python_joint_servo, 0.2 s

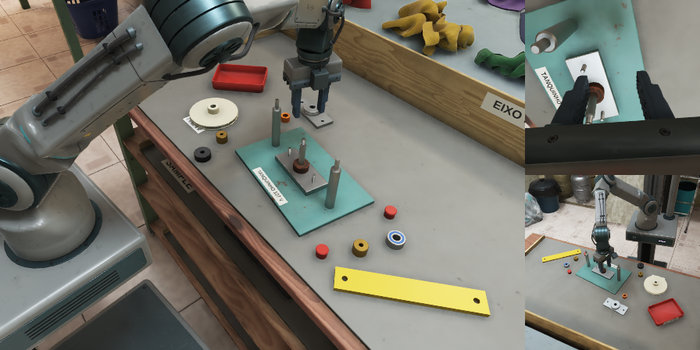R joints 51 50 61 91 -46 67 -45, 601 -132 146, 1 1 -100, 90 -44 1, 48. Torso joints 493. Base. Camera 15 -579 661, 50 51 -70, 71 -70 0
arm.servo_j([0.899, 0.870, 1.060, 1.580, -0.804, 1.168, -0.778])
arm.gripper.move(0.048)
torso.move(0.493)
base.move(0.000, 0.000, 0.000)

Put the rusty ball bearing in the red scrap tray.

arm.servo_j([1.015, 0.794, 1.084, 1.680, -0.762, 1.141, -0.782])
